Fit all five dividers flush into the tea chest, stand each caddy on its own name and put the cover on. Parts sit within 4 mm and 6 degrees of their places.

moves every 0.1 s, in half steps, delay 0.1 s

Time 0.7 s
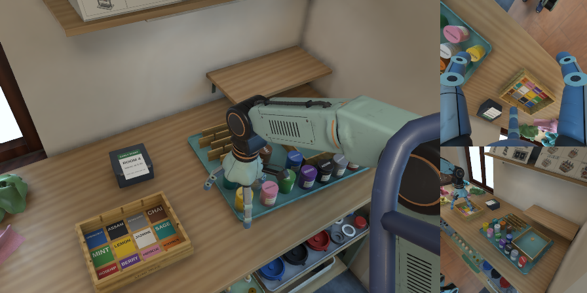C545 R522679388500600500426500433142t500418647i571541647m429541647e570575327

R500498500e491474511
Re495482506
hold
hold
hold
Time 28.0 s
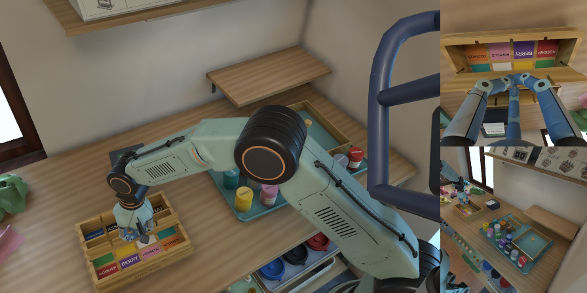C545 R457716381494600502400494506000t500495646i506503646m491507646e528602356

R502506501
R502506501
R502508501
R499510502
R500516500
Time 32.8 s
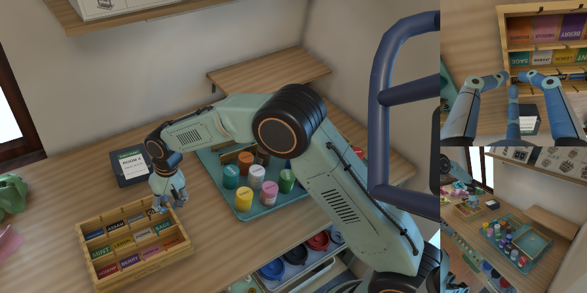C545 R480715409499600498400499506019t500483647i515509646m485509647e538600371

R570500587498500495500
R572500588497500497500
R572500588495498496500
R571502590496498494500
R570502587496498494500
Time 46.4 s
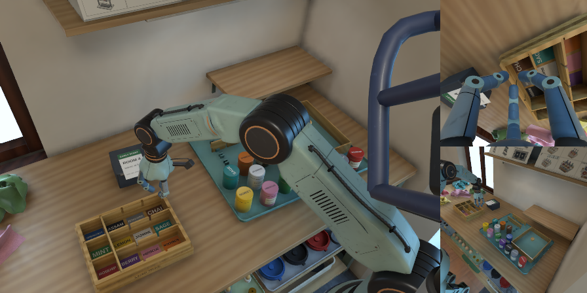C545 R471715423497600503449502414019t500482647i515509646m485509646e534609376

R566502583502536501500
R568500583502536501500
R568500583501536503500
R569500584501538503500
R567500585501538503500
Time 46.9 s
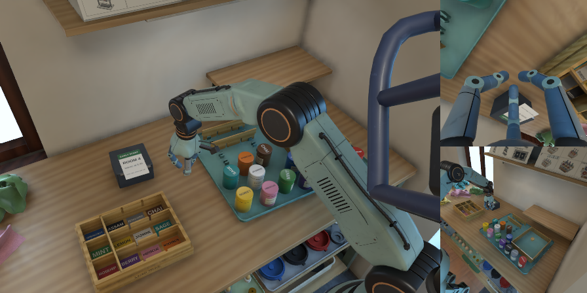C545 R487715444497600505425500434019t500482647i515509646m485509646e541609384

R566500583501536503500
R568500583501536503500
R566500583501536503500
R566500583501536503500
R568500583501536503500
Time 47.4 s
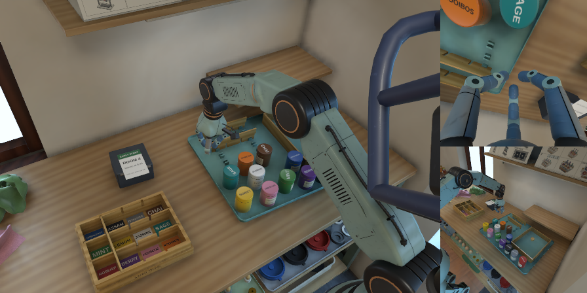C545 R507715469496600506405498468019t500482647i515509646m485509646e552616398

R568500583501536503500
R568500583501536503500
R563508579501532503500
R555516571501526503500
R539532550502516501500
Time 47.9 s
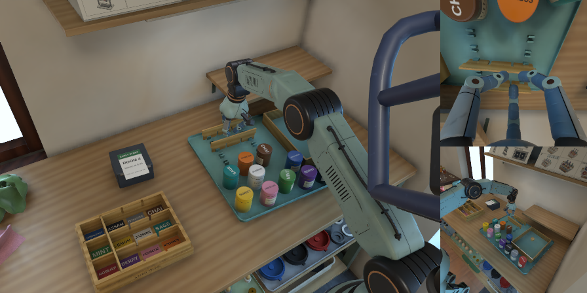C545 R525717491495600507400495498019t500482647i515509646m485509646e561631409

R522544530502508501500
R508538512502504501500
R503524503
R502510501
hold
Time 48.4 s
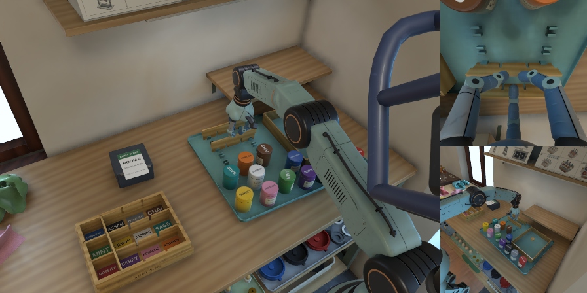C545 R528725495495600508400495502019t500482647i515509646m485509646e562639412

hold
hold
R498506499
R500514500
R500524500
R502526501
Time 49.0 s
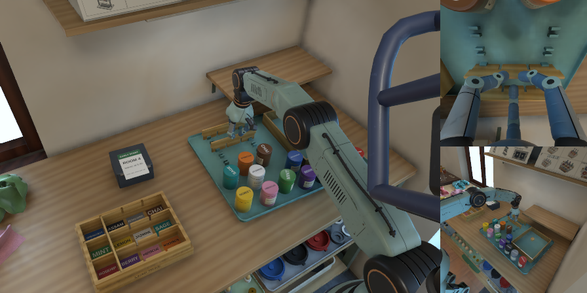C545 R528728495495600508400495502019t500482647i515509646m485509646e562640412

R500522500
R500514500
hold
hold
hold
R502500501t500505500i496498501m503498501
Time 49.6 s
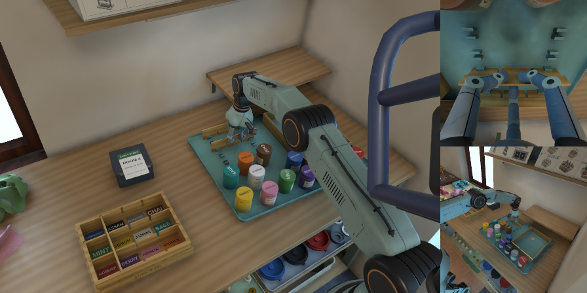C545 R528731495495600508400495502019t500482647i515509646m485509646e562642412

R502502501
R500502500t500506500i496497500m504498500
Rt500506500i495496500m505497500
Rt500505500i495497500m505497500
Rt500506500i495497500m501500500
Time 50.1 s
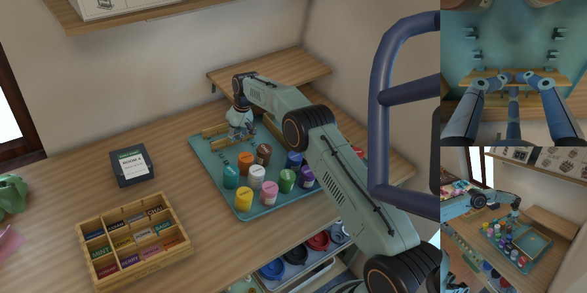C545 R528731495495600509400495502007t500490647i510505648m489507648e562642412

Rt500506499i494497499m500500499
Rt500512493i485492490m516490490
Rt500521485i474485477m530482477
R500498500t500528478i466481465m538478466
R500486500t500527479i468482467
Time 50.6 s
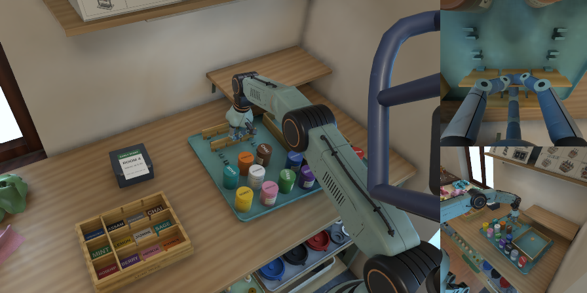C545 R528731495495600508400495502000t500494646i505502646m490506647e562642412

R500470500i468482468
R500442500t500526480
R499418497
R491406485
R480418467498496499500
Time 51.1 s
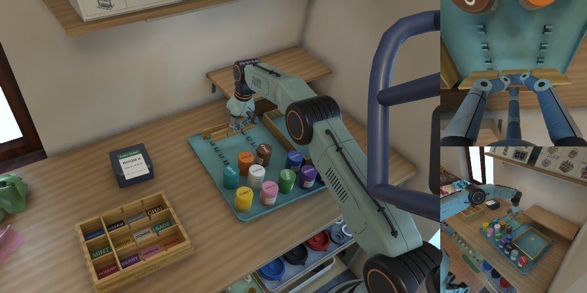C545 R527714494495599509400495502000t500494645i505502646m490506647e562631410

R461446445499484497500
R444476424499474497500
R439494417498468499500
R441498418498464499500
R443500422499462497500
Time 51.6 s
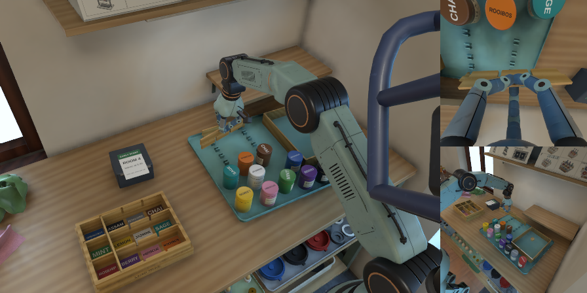C545 R514707475494600507402496478000t500494645i505502646m490506647e556613398

R442500421499460497500
R443500422498462499500
R442498421498462499500
R442500421498462499500
R442500421498462499500
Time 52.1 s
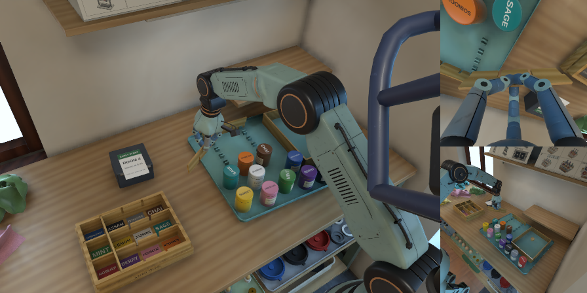C545 R499707455494600505415498448000t500494645i505502646m490506647e551606390

R442500419498460499500
R442500421498462499500
R443500422498462499500
R442500421499462497500
R442500421499462497500
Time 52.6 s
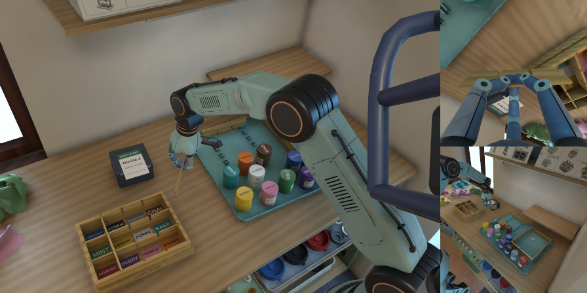C545 R484707433494600502439498421000t500494645i505502646m490506647e544602380

R442500421498462499500
R443500422498462499500
R443500422498462499500
R442500421498462499500
R444500424498464499500
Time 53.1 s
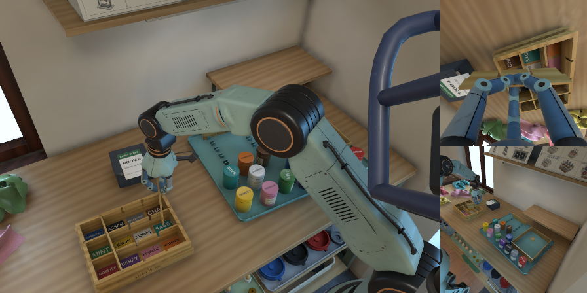C545 R467707409496600499474498403000t500494645i505502646m490506647e535602369

R443504422498466499500
R444510424498468499500
R456522438498480499500
R467528456500490500500
R482528476
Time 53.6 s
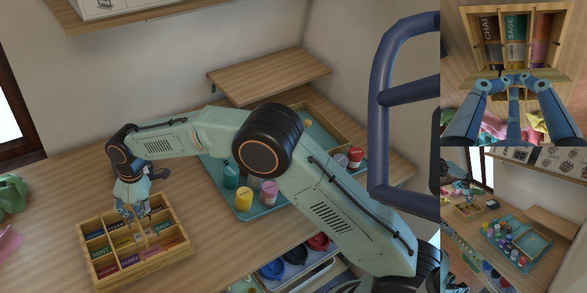C545 R454711391498600498497498400000t500494645i505502646m490506647e526607362

R493520490
R499512497
hold
hold
hold
R499504502496500500500
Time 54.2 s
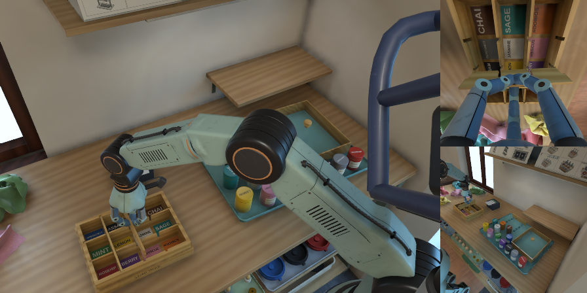C545 R453714390497600498498497400000t500494645i505502646m490506647e525609361

R498508504492502499500
R498508504493502497500
R499506502495502498500
R497506501496502498500
R499506502
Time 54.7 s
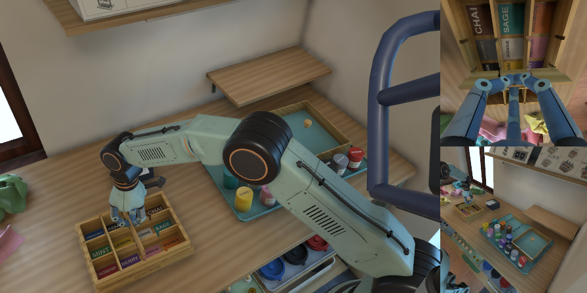C545 R453716390499600492496492400000t500494645i505502646m490506647e524613363

R499506502
R499506502
R499508502
R500512500
R501516498
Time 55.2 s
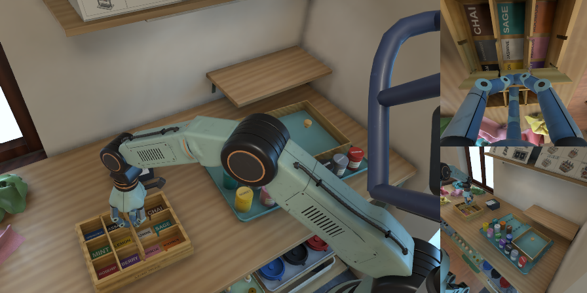C545 R452718391499600492496492400000t500494645i505502646m490506647e523614364

R501520498
R501516498500502500500
R501514498
R501510498
R500506500
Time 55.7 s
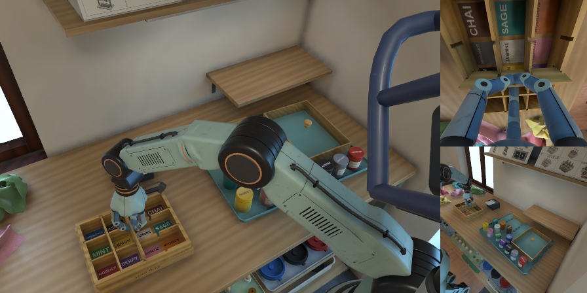C545 R453722390499600492495492400000t500494645i505502646m490506647e522616364

R500504500
R500502500500498500500
R500502500500496500500
R500502500500496500500
R499504502502498501500
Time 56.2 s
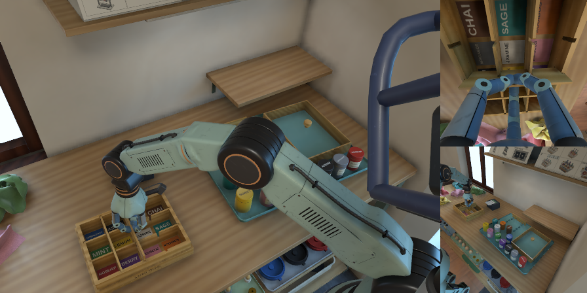C545 R453723390499600492497492400000t500494645i505502646m490506647e522616364

R499504502
R500502500502502501500
R500502500
R500502500502504501500
hold
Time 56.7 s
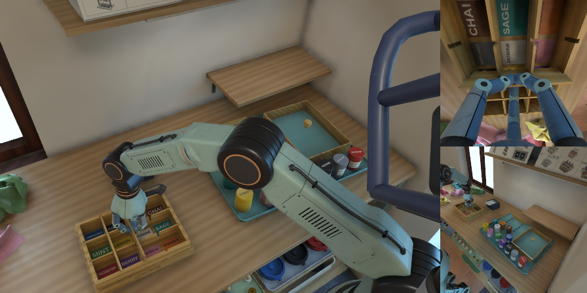C545 R453724391499600493496493400000t500494645i505502646m491506647e522616364

R501502498
R501504498502498501500
hold
hold
R501496498502500501500
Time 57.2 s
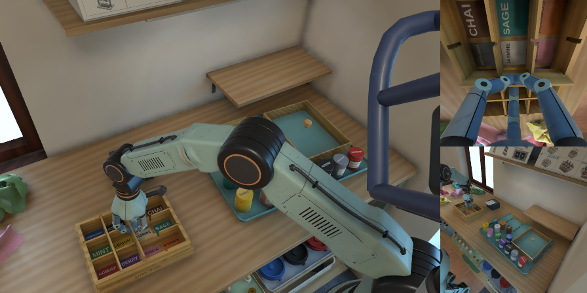C545 R453724390498600494496494400000t500494645i505502645m490506647e522616364

R501490498505500502500
R501488498
R500490500504498502500
R499494502
R500498500502500501500
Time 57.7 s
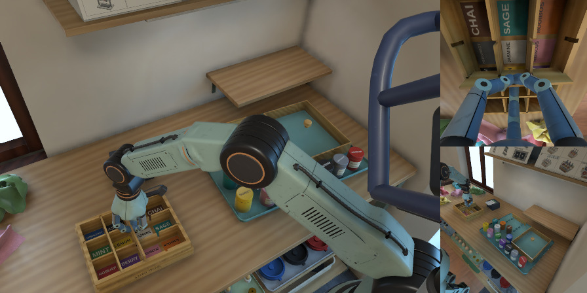C545 R453722390497600497496497400000t500494645i505502646m491506647e523613363

hold
hold
R502498501496504498500
R502498501493506497500
R499502502495504498500
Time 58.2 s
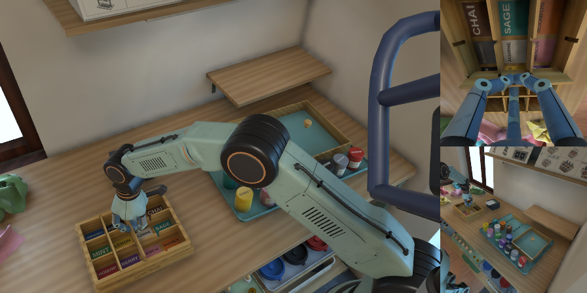C545 R453722390497600497495497400000t500494645i505502646m491506647e523613363

R499506502
R500504500500498500500
R498502499500496500500
R498502499500496500500
R498502499500496500500
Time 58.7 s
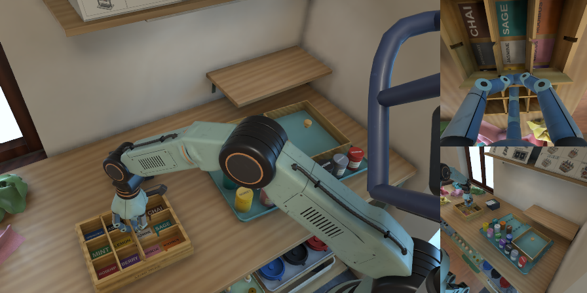C545 R453723390498600495495495400000t500494645i506502646m491506647e522615363

R500502500
R501504503502500501500
R499504502502504501500
R497502501502504501500
R498502499
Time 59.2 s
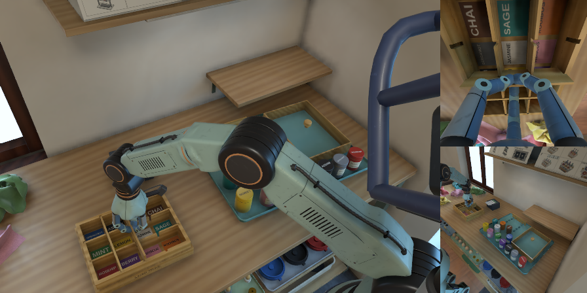C545 R453724391498600495495495400000t500494645i506502646m491506647e522615363

R500502500502502501500
R500504500
R500504500502500501500
R502504501
hold
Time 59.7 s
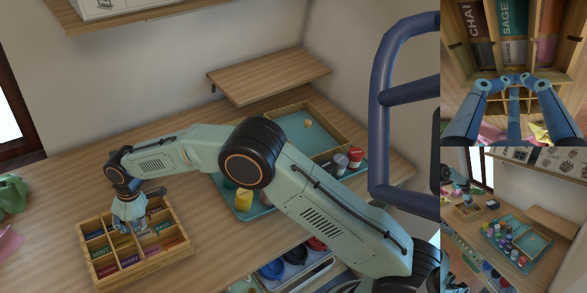C545 R452725390497600497494497400000t500494645i506502646m491507647e522615363

R500500500
hold
R500502500
R500512500
R500522500
R500524500
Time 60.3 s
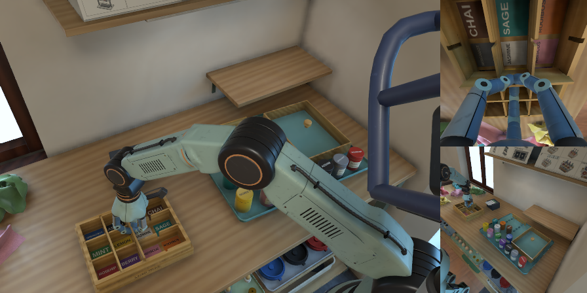C545 R453726390497600497494497400000t500494645i506502646m491507647e522616363

R500520500
R500512500
hold
hold
R500500500t500514491i482490486m520488486
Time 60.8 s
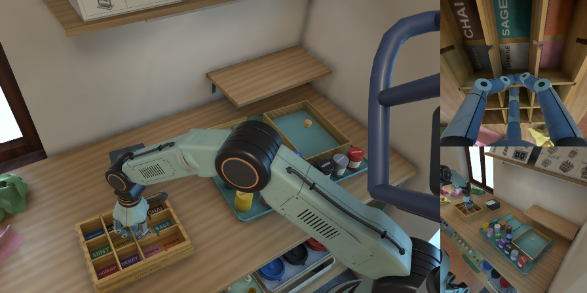C545 R453730390497600497494497400000t500494645i506502646m491507647e521618364

R500498500t500501500i499500500m501500500
Rt500498500i502501500m498501500
R500498500t500496500i503502500m497502500
R500488500t500492500i507504500m494503499
R500472500t500492500i507505500m494503499
R504448506m497501500
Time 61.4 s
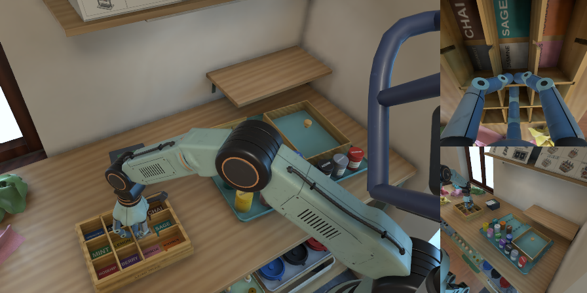C545 R453728390497600497494497400012t500487646i511505646m486509647e522616363

R510432516500504500500m500499500
R530444545504512502500
R551472572505520502500
R558488586505528504500
R558496586506534507500
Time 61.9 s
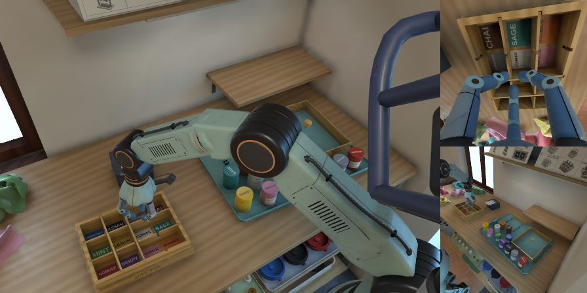C545 R459716399495600500486499401019t500483646i515508646m484509646e528607366

R555500582508536506500
R555500582508536506500
R555500582508536506500
R553500581508536506500
R555500582508536506500
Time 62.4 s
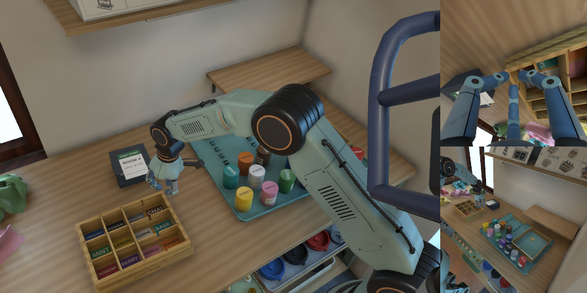C545 R475715425490599509451503413019t500483646i515508646m485509646e539603376

R557500583508536506500
R556500585508536506500
R554500584508536506500
R553500581508536506500
R557500583508536506500
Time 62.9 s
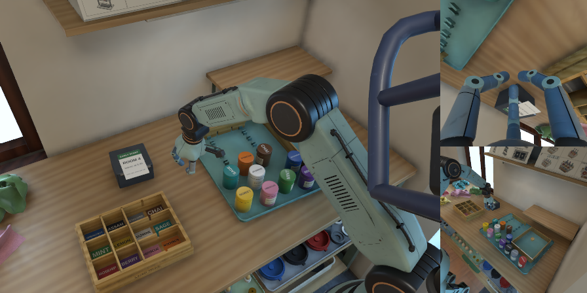C545 R488715446489598519427505432019t500483646i515508646m485509646e545603382

R557500583508536506500
R555500582508536506500
R553500581508536506500
R554502584508538506500
R553508581510536507500
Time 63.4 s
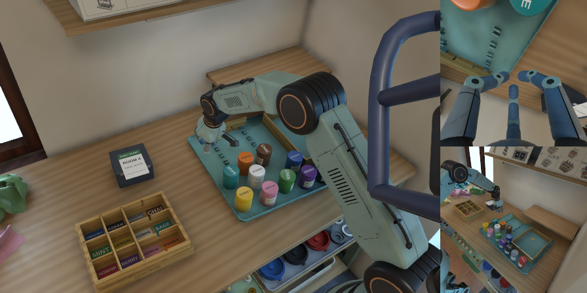C545 R505715471492595530407503464019t500483646i515508646m485509646e552609393

R554514584510536507500
R554522584508536506500
R551528585508532506500
R542532587506524505500
R531530587504514502500
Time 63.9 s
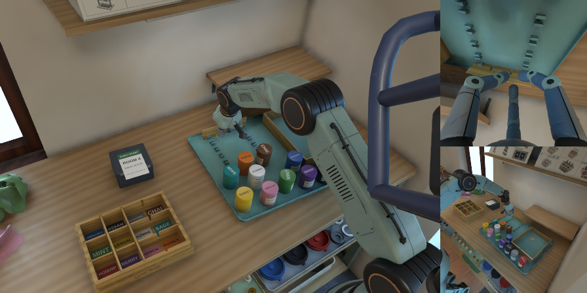C545 R519720494497592538400499495019t500483646i515508646m485509646e557622404

R512524576502506501500
R494518561
R490512542
R491508524
R495502511
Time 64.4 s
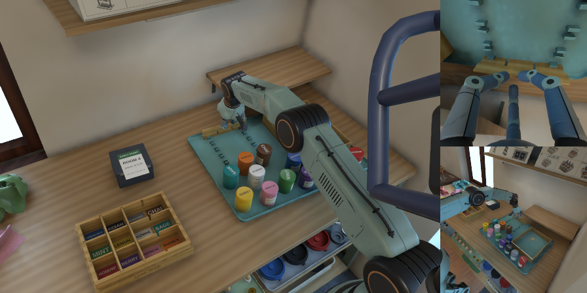C545 R521726510498592538400498500019t500483646i515508646m485509646e557642410

R498500504
hold
hold
R500506500
R501514498
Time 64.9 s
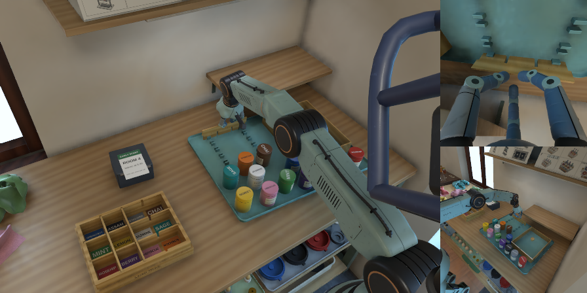C545 R520726511498592539400498499019t500483646i515508646m485509646e557646411

R501522498
R501524498
R500520500
R500512500
R500506500
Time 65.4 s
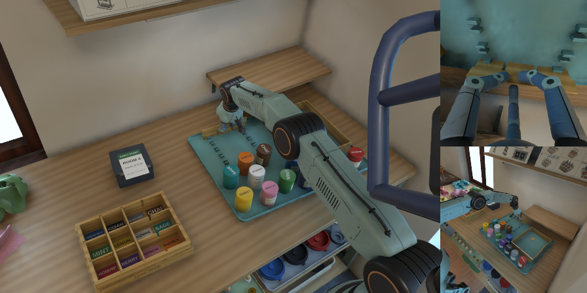C545 R520731511498592539400498499018t500483646i515508646m485509646e557648411

R500502500
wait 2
R500500500t500504500i496498500m504498500
R500502500
Rm504498500
Rt500504500i496498500m504497500
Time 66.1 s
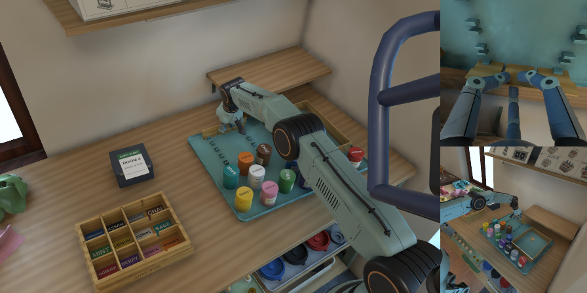C545 R520732511498592539400498499013t500486646i513507646m487508647e557649411

Ri496498500m500499500
Rt500504500
Rt500504500i495498500m500500499
Rt500504500i495498499
Rt500505500i494498499
